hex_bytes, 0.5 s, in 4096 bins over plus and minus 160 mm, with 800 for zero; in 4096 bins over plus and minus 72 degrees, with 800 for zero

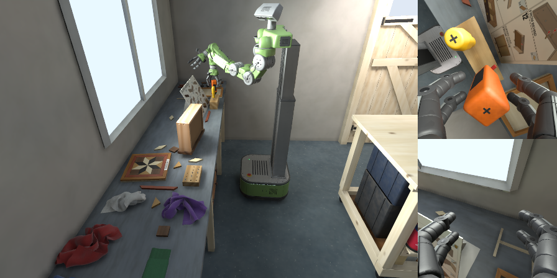R -184 570 2290, -81 52 -25, -30 -1 95, 100, tips 18 -58 147, 18 58 147, -18 58 146, -18 -58 147. L 14 725 2172, 0 100 0, -82 0 57, 70, tips 19 43 146, 18 -43 146, -18 -43 146, -18 42 146. Base. Camera 1729, -2 51 86, 100 5 0

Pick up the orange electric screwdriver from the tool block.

8008008008008008003408008008008008008008008008008008008007E97F7A1780080080071D800800800800800800800800800800800800800800800
